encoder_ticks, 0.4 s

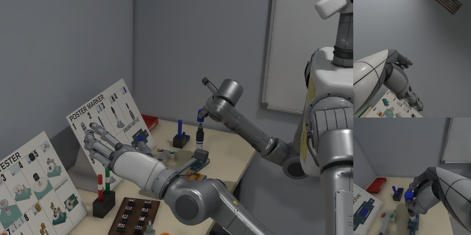R joints 3 13 -3 128 -37 -107 107, 478 -451 211, 60 -18 -78, -28 -96 0, 17, tips 16 33 133, 26 68 135, 6 65 136, -11 47 60. L joints -13 56 21 132 54 -11 86, 530 416 512, 56 -83 3, -76 -53 -38, 104, tips 9 10 133, 25 -112 135, 7 -113 135, -11 -113 131. Torso joints 819. Base. Camera 189 1508 1069, 18 -90 -41, -98 -21 4
2085,2199,2010,3501,1631,828,3266,17,16,33,133,26,68,135,6,65,136,-11,47,60,1900,2686,2289,3555,2667,1923,3024,104,9,10,133,25,-112,135,7,-113,135,-11,-113,131,819,0,0,2048

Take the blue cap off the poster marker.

1939,2196,2002,3535,1650,947,3310,2,17,49,129,24,57,131,6,55,131,-11,47,60,1900,2686,2289,3555,2667,1923,3024,104,9,10,133,25,-112,135,7,-113,135,-11,-113,131,819,0,0,2048
